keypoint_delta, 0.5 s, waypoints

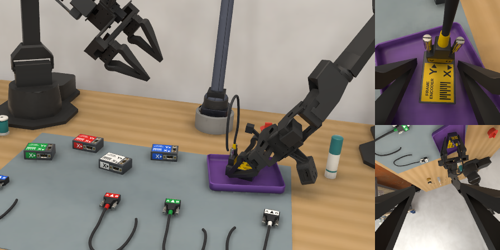R -49 259 861, 77 63 -6, 29 -25 92, 66. L 137 504 946, -60 76 27, 39 -1 92, 59. Camera 522, 2 40 92, 100 -6 0

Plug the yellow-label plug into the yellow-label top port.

R500501500500500500501499500 L520470491503501504497499492
